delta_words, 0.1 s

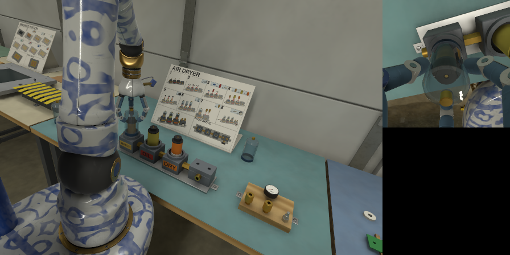R -172 367 694, -1 100 0, 28 0 -96, 45, tips 0 -30 146, 25 16 146, -27 16 147. Base. Camera 510, 6 48 87, 99 -13 0

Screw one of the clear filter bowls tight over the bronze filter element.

R left 1 down 2 away 2 tipaway 0 open 1t500499500i501500500m499500500 B500500500
